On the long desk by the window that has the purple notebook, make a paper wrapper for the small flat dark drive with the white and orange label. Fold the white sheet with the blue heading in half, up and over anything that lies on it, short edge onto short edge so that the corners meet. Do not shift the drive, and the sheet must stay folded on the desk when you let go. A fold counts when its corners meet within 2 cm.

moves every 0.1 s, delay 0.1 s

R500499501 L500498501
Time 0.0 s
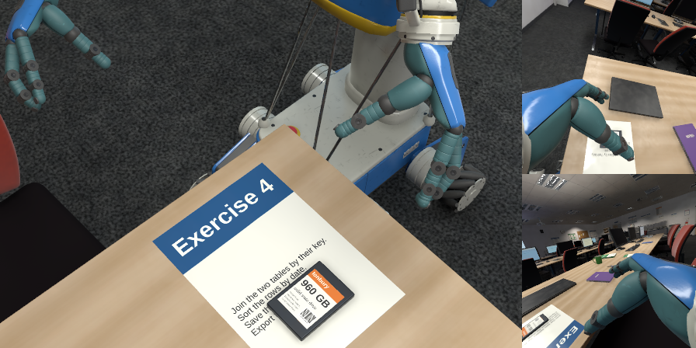C555 R437696425559552438441475423096t515488623i521606624m504606625e441736531 L534677377437562453423459549096t515512623i521394624m504394625e621630439

B498500506
B493501521
B486501540
B482501551
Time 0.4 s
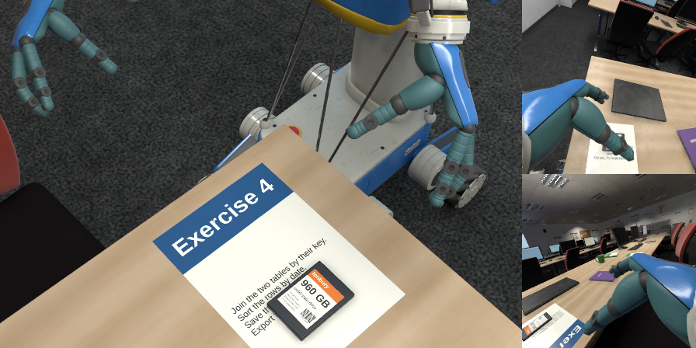C555 R441696422562551440444476421096t515488623i521606624m504606625e442736529 L540677378439562451421459546096t515512623i521394624m504394625e624631442

R504496502 L504498503 B481500553
B485501543
B491500526
hold
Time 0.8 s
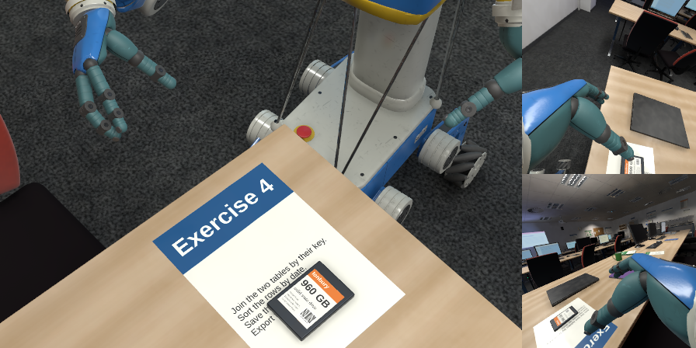C555 R463695414569552449455475414096t515488623i521606624m504606625e448736519 L566676383446562443416458535096t515512623i521394624m504394625e641630458

hold
hold
hold
hold
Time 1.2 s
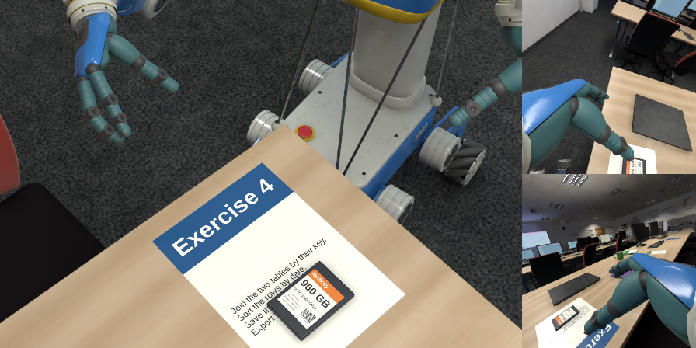C555 R463696413569552449455475414096t515488623i521606624m504606625e448736518 L566677384446562443416459534096t515512623i521394624m504394625e642631460

hold
hold
hold
hold
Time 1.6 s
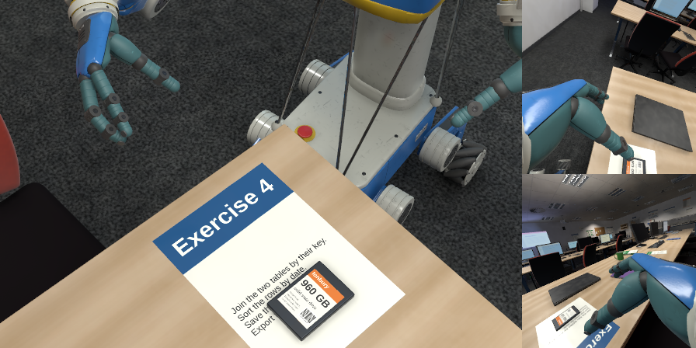C555 R463696413569552449455475414096t515488623i521606624m504606625e449736518 L567677384446562443416458534096t515512623i521394624m504394625e642630460

hold
L499499502
L497502503502501501500
L492506506505502503500
L487511509508503506500e499503492
L480516513511504509500e498504490
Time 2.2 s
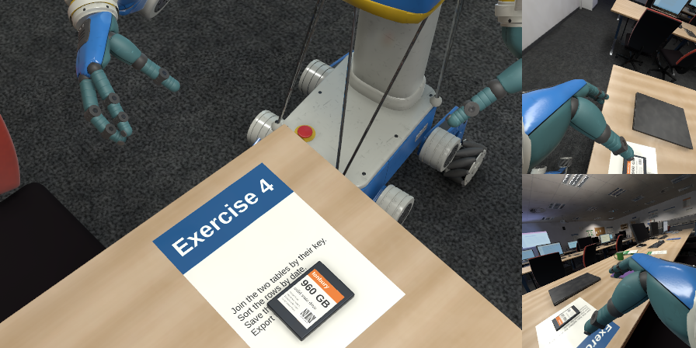C555 R463696413569552449455475414096t515488623i521606624m504606625e449736518 L565678384445563445417456534096t515512623i521394624m504394625e642631459

L475519517514505511500e498505488
L470522522517505513500e499509484
L466522526520506516500e499510482
L462521531523506519500e499513480
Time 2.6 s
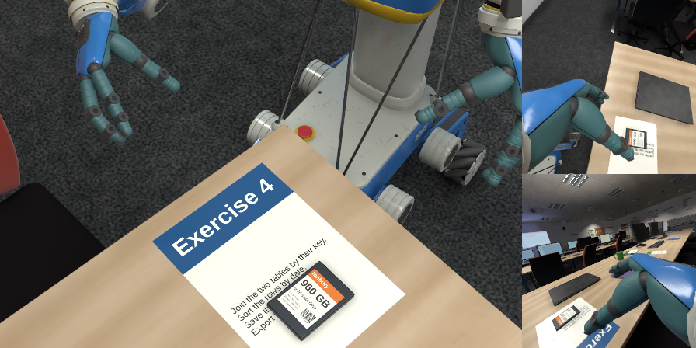C555 R463696413569552449455475414096t515488623i521606624m504606625e449736518 L556685390433562460426440529096t515512623i521394624m504394625e642633454

L459517535526505521500e499515478
L456512538529504523500e499518476
L455506540531502526500e499521476
L455498539533500528500e499524476
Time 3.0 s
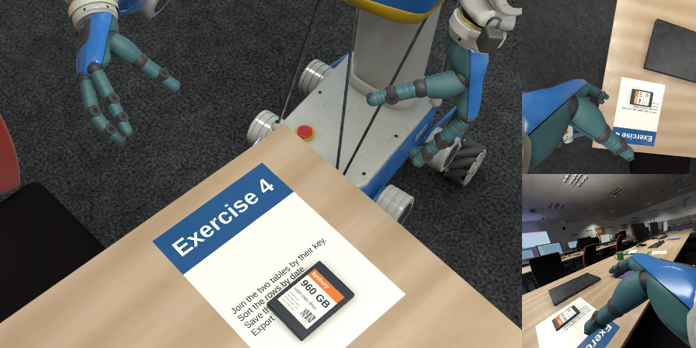C555 R463696413569552449455475414096t515488623i521606624m504606625e449736518 L539692403416551483447416509096t515512623i521394624m504394625e641638446

L457489536536498529500e499527476
L459480531538495529500e499530476
L463474523539492529500
L467469513541489529500e499535479
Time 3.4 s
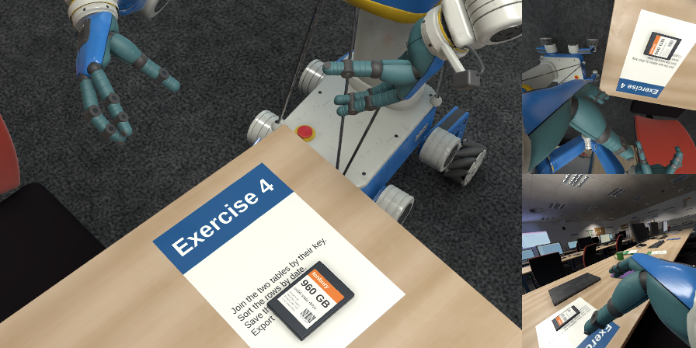C555 R463696413569552449455475414096t515488623i521606624m504606625e449736518 L522689417402520497482407467096t515512623i521394624m504394625e641647438

L473466501543486528500e500538481
L480467489545483526500
L487471478545481523500e504542488
L494478470546480520500e503543491
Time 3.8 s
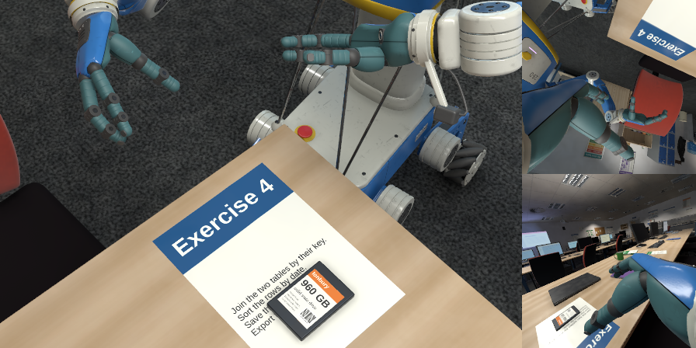C555 R463696413569552449455475414096t515488623i521606624m504606625e449736518 L511676418403488481522440423096t515512623i521394624m504394625e642661431

L500486463547480517500e503543494
L505497459547481514500e503542497
L509508457548481511500e504544500
L512518460547482508500e504542503
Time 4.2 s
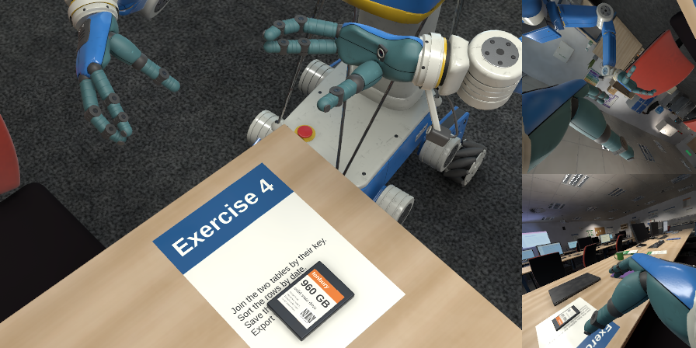C555 R463696413569552449455475414096t515488623i521606624m504606625e449736518 L511670403415489448552502415096t515512623i521394624m504394625e643676429

L515526464546484506500e504540506
L516533470545487504500
L516537477543489503500
L516538485541491502500e503535512
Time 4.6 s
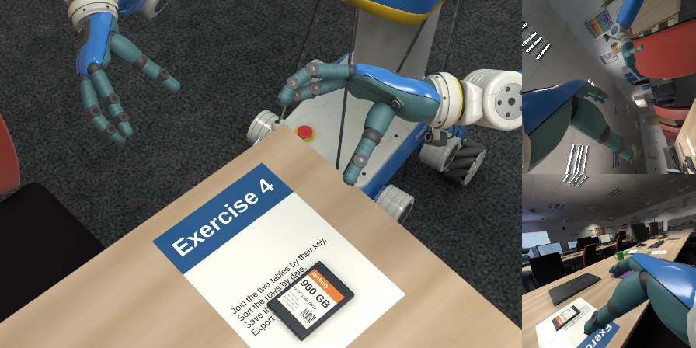C555 R463696413569552449455475414096t515488623i521606624m504606625e449736518 L517681387429520433566552445096t515512623i521394624m504394625e645691431

L515539492539494502500e502533513
L514537497536496501500e504528514
L513533502532498501500e503525514
L511529505529498501500e502522513
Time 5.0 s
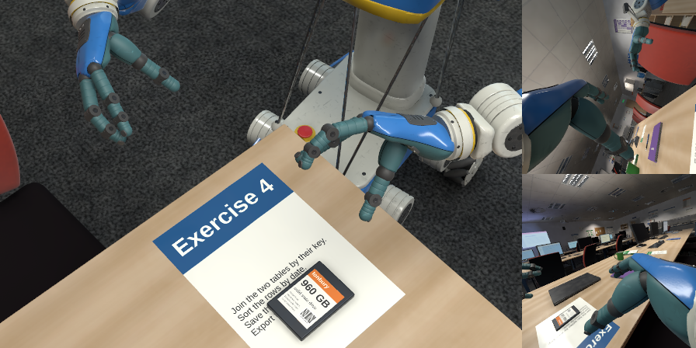C555 R463696413569552449455475414096t515488623i521606624m504606625e449736518 L523698383433550445567573485096t515512623i521394624m504394625e646703436

L509524508525499502500e503519513
L508519509521500501500e502516511
L507515509518501501500e501513509
L505511508514501501500e501510507
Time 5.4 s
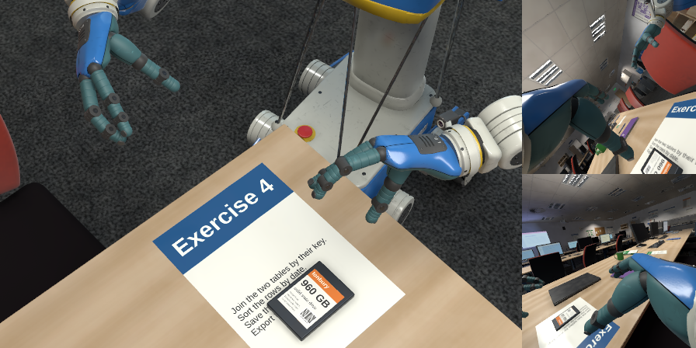C555 R463696413569552449455475414096t515488623i521606624m504606625e449736518 L527709386432565465565575512096t515512623i521394624m504394625e647711441

L503507507510501501500
L502503505
L501500503502500500500
hold
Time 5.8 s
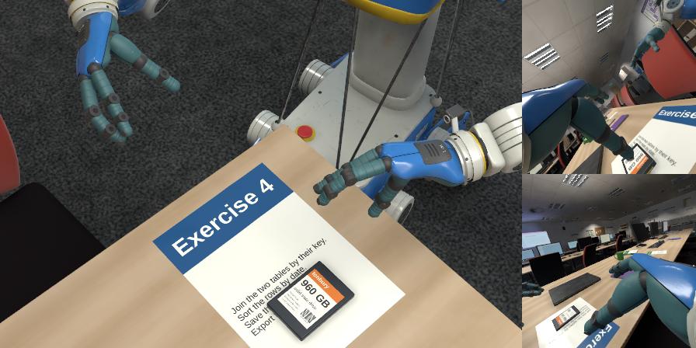C555 R463696413569552449455475414096t515488623i521606624m504606625e448736518 L528713389431568476565573522096t515512623i521394624m504394625e648713443

hold
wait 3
L499497502
hold
hold
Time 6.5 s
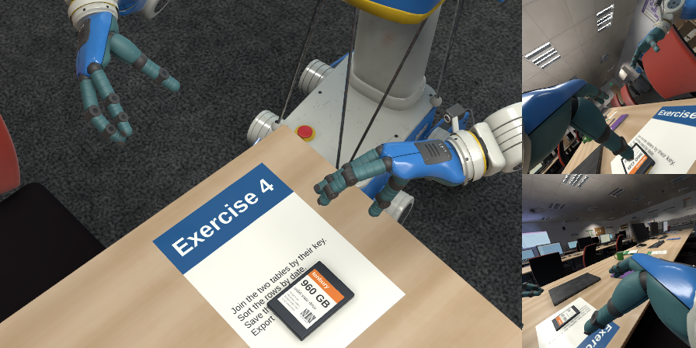C555 R463696413569552449455475414096t515488623i521606624m504606625e448736518 L528713389431568476564573523096t515512623i521394624m504394625e648713443

hold
R503503501502501501500 L499501502t500492501i500507501m500508500
R506509500504503503500 L498504502t500489501i500512501m500512500
R512518499507506505500 L496508502t500487501i500514501m500512500
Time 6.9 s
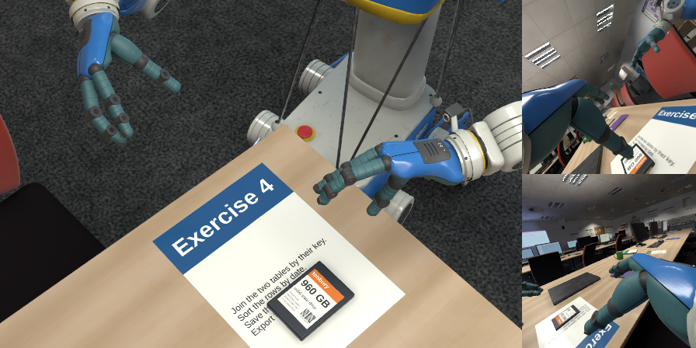C555 R464697413568553450455476414096t515488623i521606624m504606625e449736518 L528713389431568476564573523095t515508624i521399625m504398625e648713443

R516525497510508507500 L495512501t500488500i500511500m500512500
R519529496511510508500 L494514502t500497500i500501500m500501500
R519530496512510509500 L494515502500501500500t500485500i500509500m500506500
R520531497512510509500 L494515502t500497500i500501500m500501500
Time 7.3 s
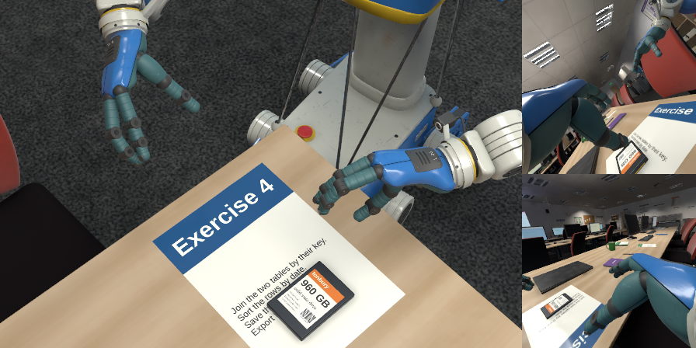C555 R469707412557565450447482417096t515488623i521606624m504606625e450737518 L526718389431568476564573523072t515496624i521410626m504408625e647716443

R520531496512510508500 L494515502t500484500i500510500m500507500
R520534496512510508500 L493516502t500502500i500501500m500504500
R519536496513510508500 L493515502t500492500i500505500
R519539496513509509500 L494515502t500506500i500498500
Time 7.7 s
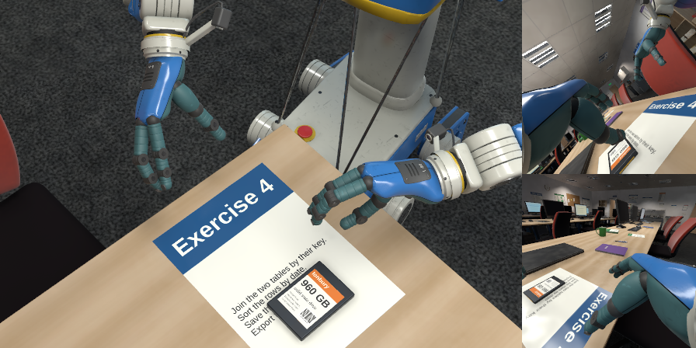C555 R476721410543578455438489422096t515488623i521606624m504606625e454739515 L523724390431568476565573522056t515487625i521417626m504414625e645719443

R519538496512509508500e508498490 L494514502
R516532497509507507500e500493492 L495511501
R510522498506505505500e497493494 L496507501
R504511500503503502500 L498503502
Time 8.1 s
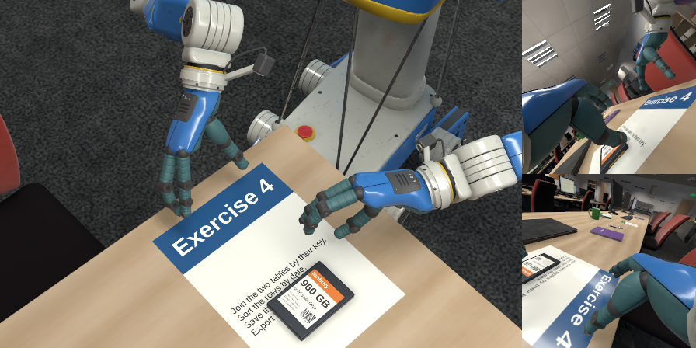C555 R483735409530588463431493428096t515488623i521606624m504606625e457738511 L521730389431568476565573522061t515491625i521416626m504415625e643722444

hold
hold
R500498501
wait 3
R500497502
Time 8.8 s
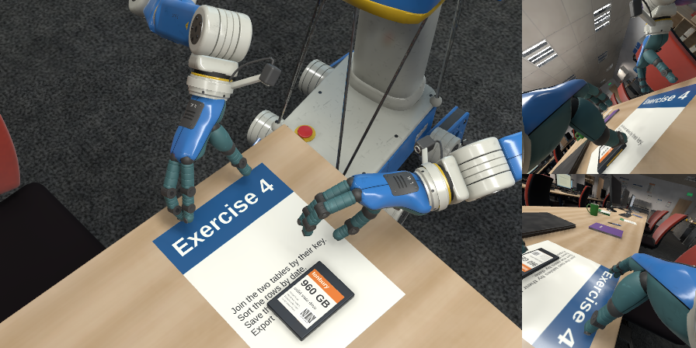C555 R483737409528589464430494429096t515488623i521606624m504606625e457738511 L521731390431568476565573522061t515491625i521415626m504415625e642723444

hold
hold
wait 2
R500500501 L500500501
R501502500 L501502500
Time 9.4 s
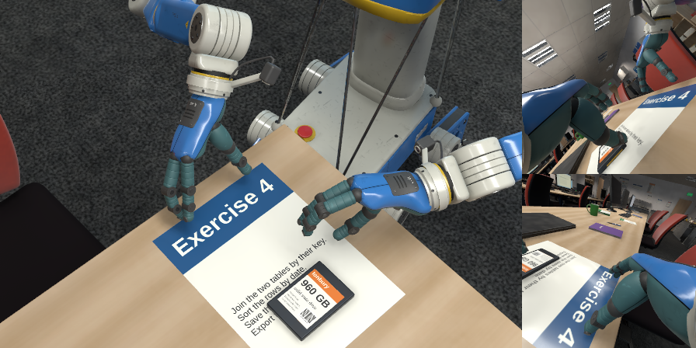C555 R483737409528589464430494429096t515488623i521606624m504606625e457738511 L521731390431568476565573522061t515491625i521415626m504415625e642723444

R501504500 L501504500
R501504500 L501504500
R501504500 L500504500
R501504500 L500504500
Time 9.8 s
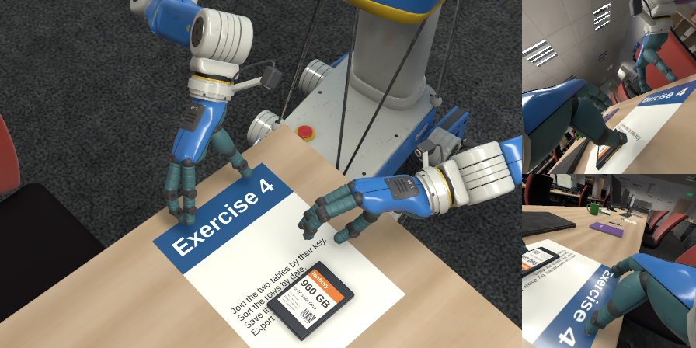C555 R483738408528589464430494429096t515488623i521606624m504606625e457738511 L522733389431568476565573522061t515491625i521415626m504415625e642723444

R501504500 L500504500
R500504500 L501503500
R500504501 L501503501
R500504501 L500503501
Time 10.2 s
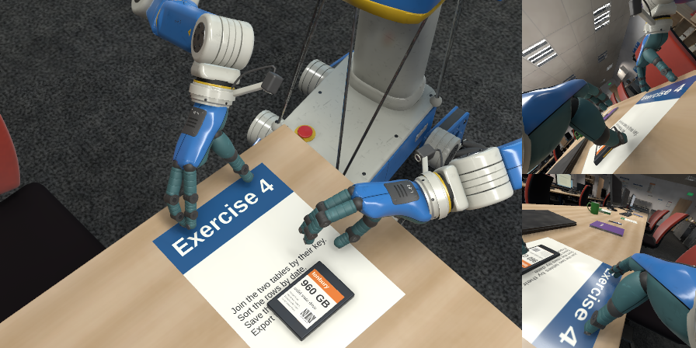C555 R484741408528589464430494429096t515488623i521606624m504606625e458739511 L522735389431568476565573522061t515491625i521415626m504415625e642725445

R500504501 L500504501
R500504501 L500504501
R500504501 L500504501
R500498501 L500498501
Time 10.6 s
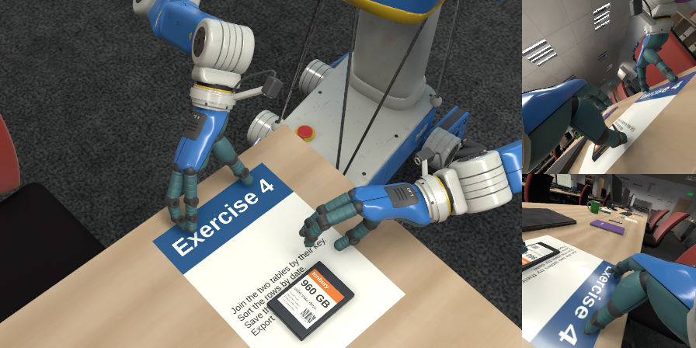C555 R484743408528589464430494429096t515488623i521606624m504606625e458740512 L522736389431568476564573522060t515490625i521415626m504415625e641726446

Lt500503500
hold
hold
hold
hold
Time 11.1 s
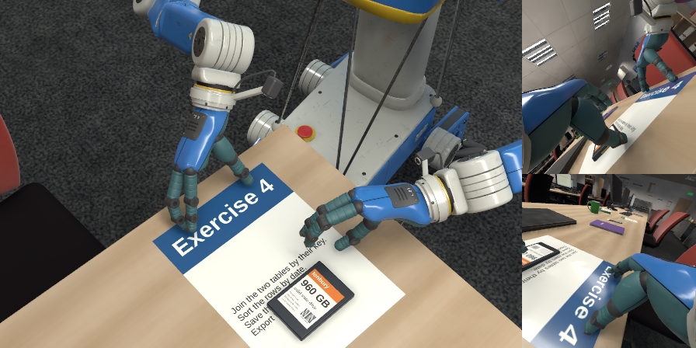C555 R484742408528589464430494429096t515488623i521606624m504607625e458740512 L522736389431568476565573522061t515491625i521415626m504415625e642726446

R500499501 L499499501t500502499
R500502501 L499501501
R500505501501500500500 L499502501
R501505499 L499502501
R502504498
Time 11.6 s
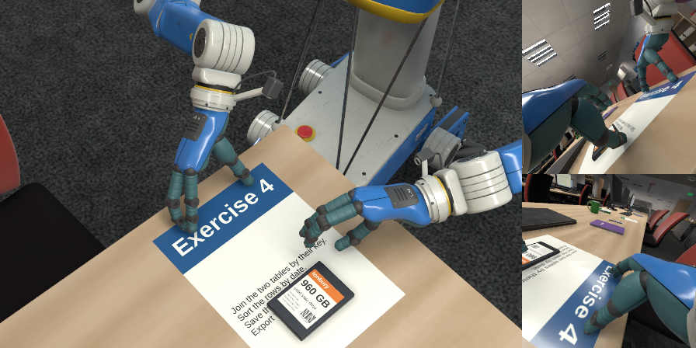C555 R484743408528589464430493429096t516488623i521606624m505607625e458740512 L522737389431568476565573522061t515490624i521415626m504415625e641726446

R504503495e500497495 Lt500503500
R506503493e497494493
R508503491e496491491 Lt500504501
R509503490m499498501e497491490 L498500501
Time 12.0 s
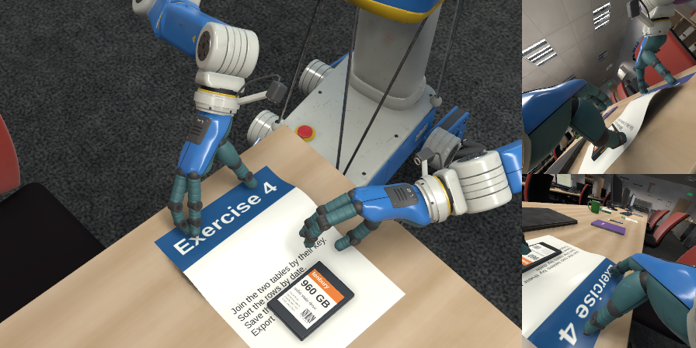C555 R486743406528589464430493429096t516487623i521606624m504608625e458739511 L522737389431568476565573522060t515490624i521415626m504415625e641727446

R508503490e498491491 L498496501
R507503491m499497501e498492492 L500492503t500505500
R505504495t499501500e498495495 L507490514500500501500
L513492528t501500500
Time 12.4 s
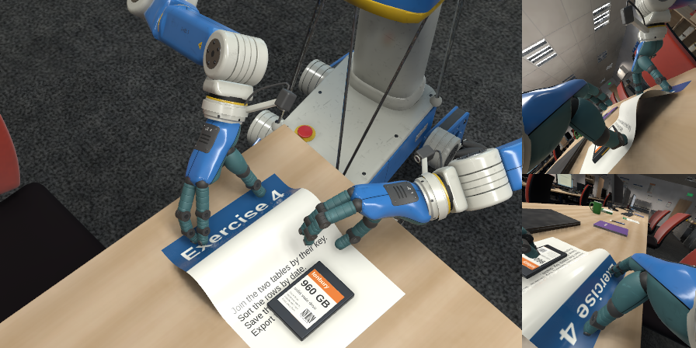C555 R488743402528589464430493429096t515487623i521606624m504608625e457735507 L522735389431568476565573522064t515494625i521415626m504415625e642725445

Rt499502501m500496501 L508497542t500498500e516502526
L495500545
R501504500 L483501537t500498500
L478501525
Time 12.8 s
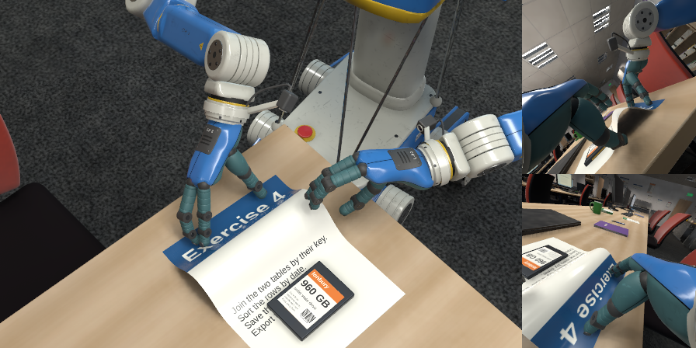C555 R489743402528589464430493429096t515487623i521606624m504608625e457734506 L523734404430568476564574522063t515493625i521415626m504415625e646727454

Rm500495502 L483501513
Rt499502501
Rm500495502
Rm499495501
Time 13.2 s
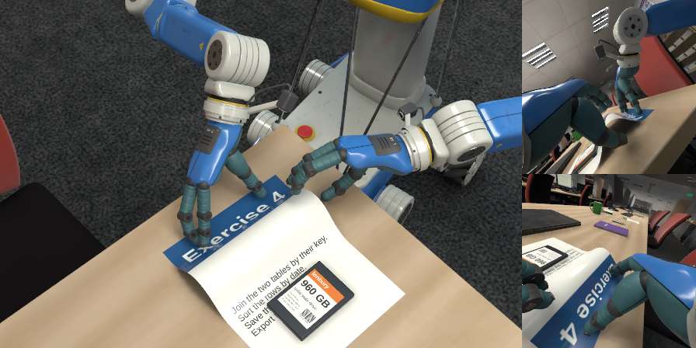C555 R489743402528589464430493429096t515487623i521606624m505607626e457734506 L518735409431568476564573522062t515492625i521415626m504415625e639738460

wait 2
Rt500503501
L499500500
hold
Rm499495501
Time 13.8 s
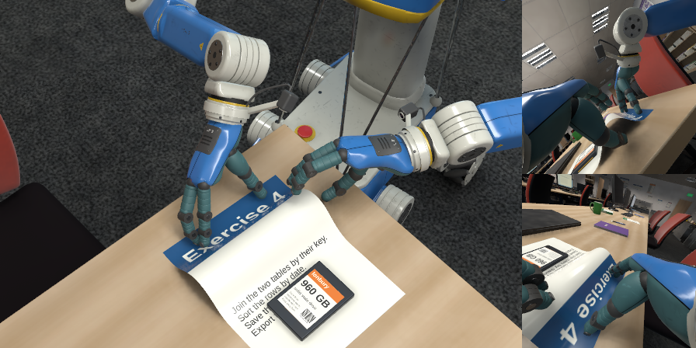C555 R489743402528589464430493429096t515487623i521606624m505607626e457734506 L518735409431568476564573522062t515492625i521415626m504415625e639738459

hold
hold
Rm498494500 L492500498
L484500495
L477500492
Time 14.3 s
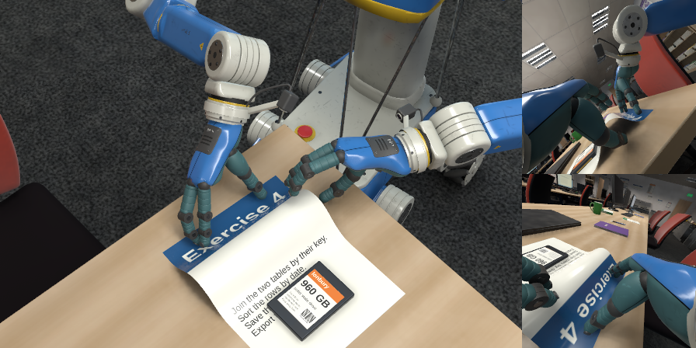C555 R489743402528589464430493429096t516488623i521606624m504606625e457734506 L516735408430568476564573522062t515492625i521415626m504415625e638739459

R500503501t499502501 L477499490
R500497501 L481499492
R499490503 L488497495
R494485514498500498500m499497501 L493494498
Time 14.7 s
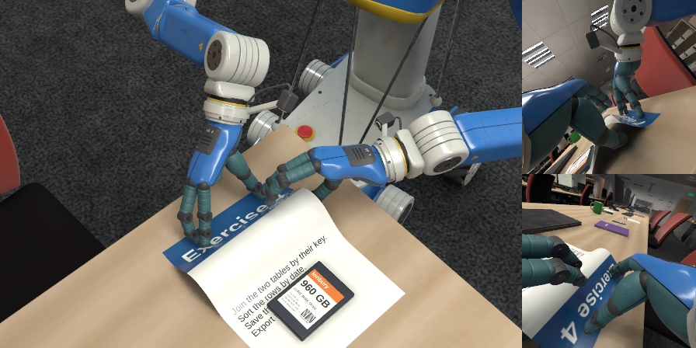C555 R489743402528589465430494429096t515489623i521606624m503603625e457734506 L508736404431568476564573522062t515492625i521415626m504415625e629743455

R489484527495500496500t500499500m501502501 L496489499
R484490540493500494500t501498499m501504500 L496482498
R484496544493500494500m501504499 L494476497
R490503535492500493500 L492471494
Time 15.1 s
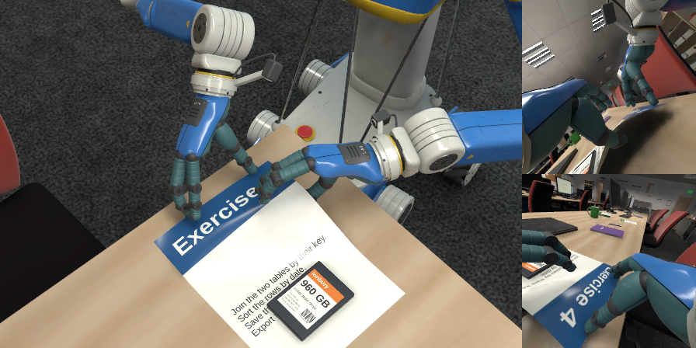C555 R485738412533585459429493429096t515488623i521606624m504604626e453737514 L507731403431568476564573522062t515492625i521415626m504415625e626744453

R499506521493500494500 L492471492
R509505501495500496500 L493476491
R517502486498500498500e509501488 L495482491
R524499473e513495472 L500488495
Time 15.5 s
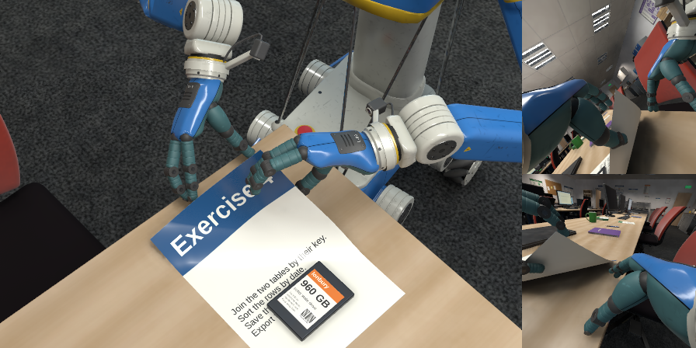C555 R485740418538579452429492430096t516488623i521606624m504606625e453744526 L504722400431568476564573522062t515492625i521415626m504415625e621743446

R527498466e516492465 L507491499e502498499
R525494465e513487462 L524490506
R521490467e502478463 L542487509
R515483470e491468465 L554484505
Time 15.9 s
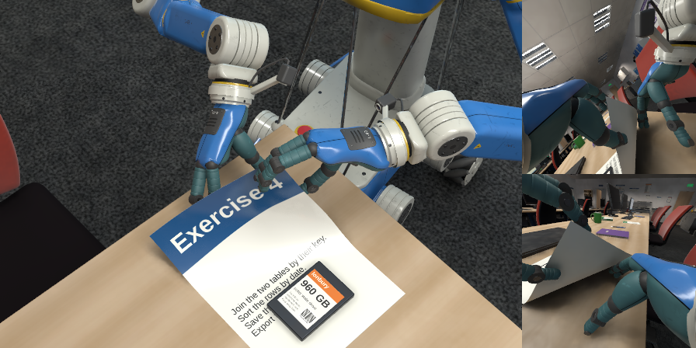C555 R494739405539579453429493430096t516488623i521606624m504606625e458741514 L509718400431568476564573523062t515492625i521415626m504415625e622742445

R512478470e491465466 L558486496
R510474470e493462466 L554491482e545468518
R512473469e496458465 L550498472e529480517
R517477467e502459466 L541505465
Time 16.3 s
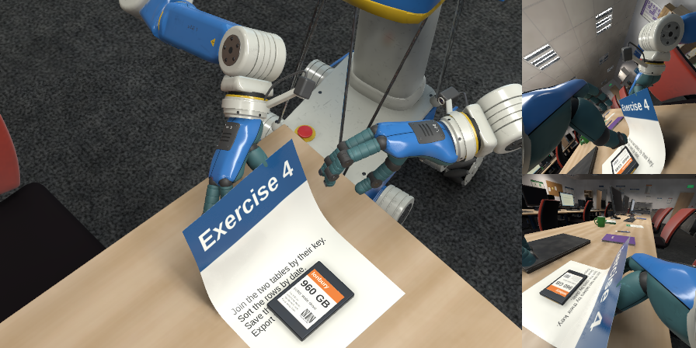C555 R500731393539579453429493430096t516488623i521606624m504606625e456728501 L530714397431568476564573522062t515492625i521415626m504415625e642730452

R521487466e515469468 L533510464
R526501465e527483472 L526514466
R527513467e532492477 L521516469
R525521473 L514517474
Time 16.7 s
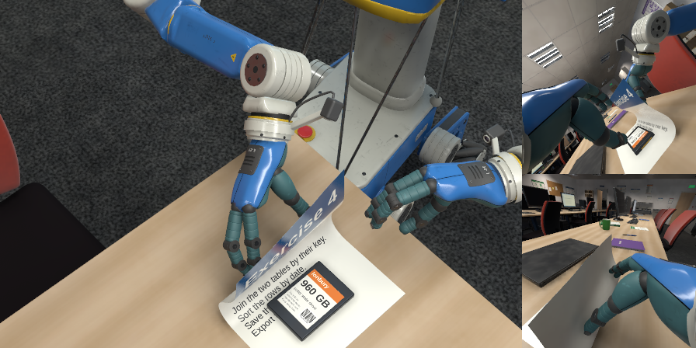C555 R508728380539579453429493430096t516488623i521606624m504606625e460716489 L543719383430568476564573522062t515492625i521415626m504415625e644731456

R520523479 L509514479
R514520485e517496491 L503512484
R509513490e509490491 L500510487
R505505495e503490494 L498506492
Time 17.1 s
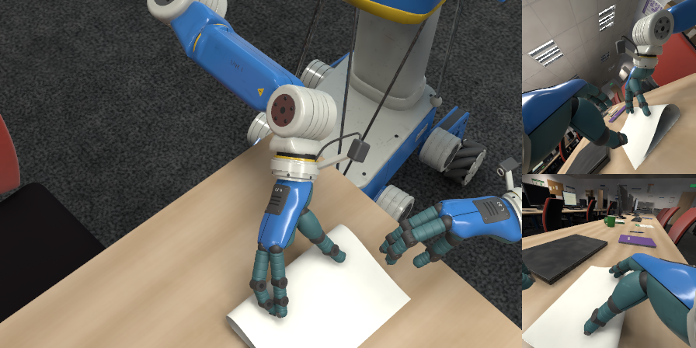C555 R516737372539579453429493430096t516488623i521606624m504606625e470715483 L546725375430568476564574522062t515492625i521415626m504415625e639735454

hold
L500498501
hold
hold
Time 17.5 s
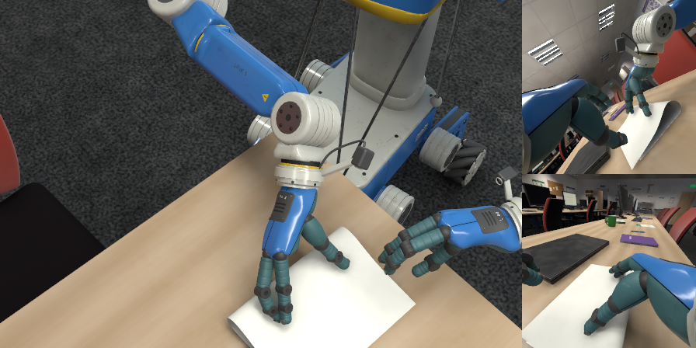C555 R517738371539579452429493430096t516488623i521606624m504606625e471712482 L546726373431568476564573522062t515492625i521415626m504415625e638735453

hold
hold
L500497502
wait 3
R497499504 L487500494500498500500
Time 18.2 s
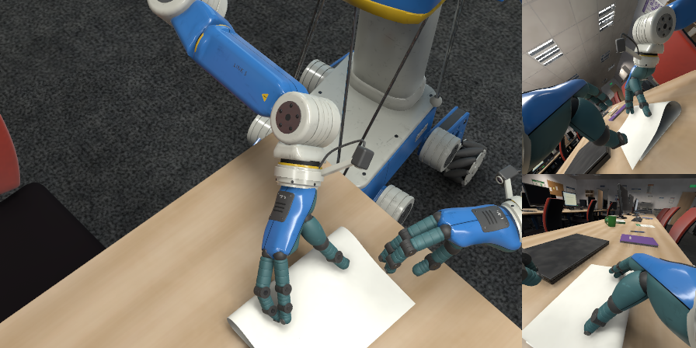C555 R517738371539579452429493430096t516488623i521606624m504606625e471712482 L546726373431568476564573522062t515492625i521415626m504415625e638735453

R494499507 L475502487500496500500
R493499509 L463507481500494500500
R494498508 L460512478500493500500
R496498506 L462515479499493500500
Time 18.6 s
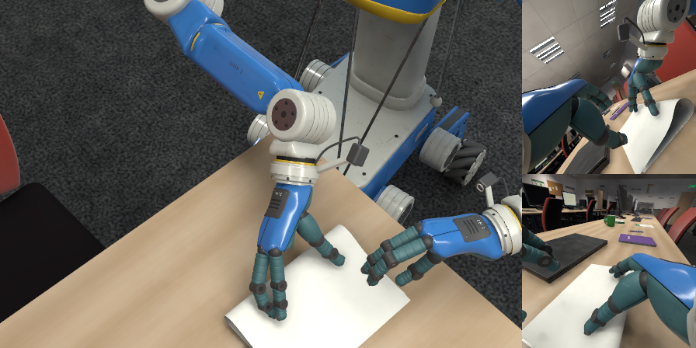C555 R515738372539579452429493430096t516488623i521606624m504606625e469714483 L539727369432568473563573525062t515492625i521415626m504415625e634735448

R497498504 L469517483499494500500
L481517490500496500500
R499498503 L490515496
R494497509501500501500 L497509500
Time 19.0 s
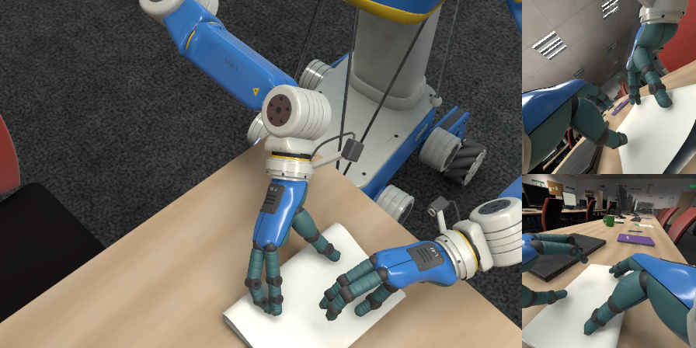C555 R514738374539579452429493430096t516488623i521606624m504606625e467714484 L527734361434568468561573530062t515492625i521415626m504415625e626738442

R489496515
R489497514502500502500
R493500508503500503500
R494504507504500504500
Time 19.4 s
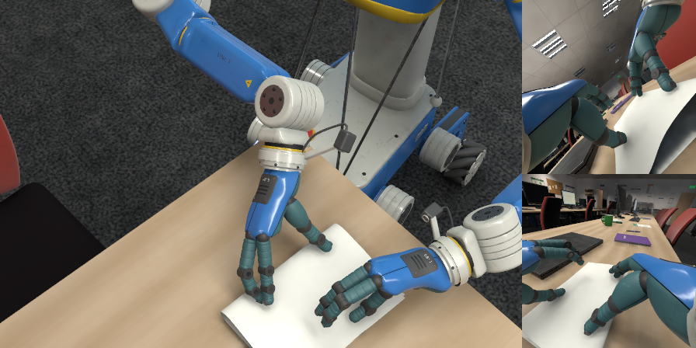C555 R510738378538580453429493430096t516488623i521606624m504606625e464715487 L526736361434568468561573530060t515490625i521415626m504415625e625739443

R493508509504500503500 Lt501502500
R492510510504500503500 Lt501503500
R495509507e496499501
R497508504 Lt500504500
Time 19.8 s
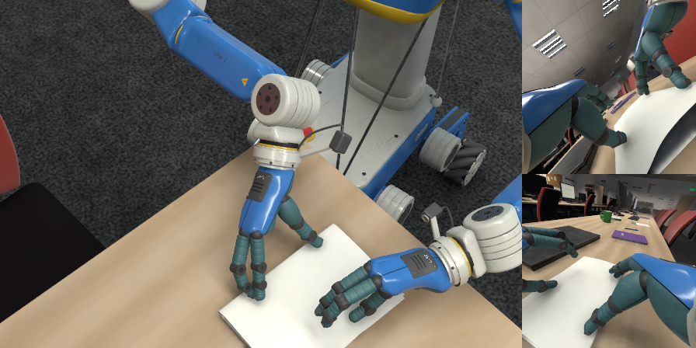C555 R508741380534584458429493430096t516488623i521606624m504606625e462715487 L526737361434568468561573530060t515490625i521415626m504415625e625739443

R499508502
hold
Rm500500501 Lt500505500
R500503500501500500500t498500500
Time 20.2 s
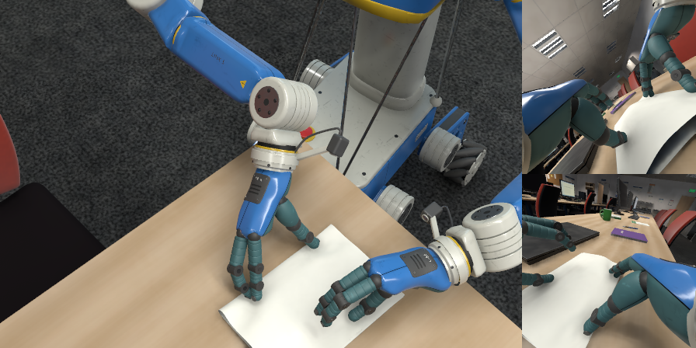C555 R507743381533584458429493430096t516488623i521606624m505607625e461716488 L526736361434568468561573530060t516490625i521415626m504415625e625739443

Lt499505499
Rm499500501 L500500500
hold
R500503500 Lt499505500
R500498500t497501499m498500500 L500498500
R500490500t497499499 L500495500
R498478504500499499500t497498498 L502486501t498518499i500488500m500488500
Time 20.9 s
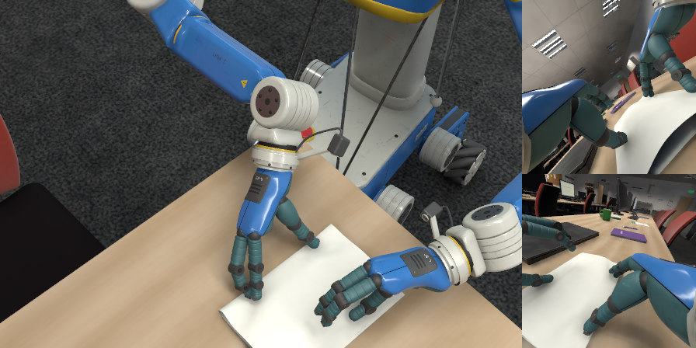C555 R507743381533585458429493430096t516488623i521606624m505607626e461715488 L526736361434568468561573530061t516491624i521415626m504415625e625739443

R496465511498500498500t499497499 L504474503t499525497i500481499m500479500
R491459523496500496500t501500501 L510462507500501499500t499523496e518479491
R487458536495500495500m501500500 L517456511501502497500t501508499i500491499
R484462544495500496500t501502502e467501526 L525455515501503496500t501499501i500496499
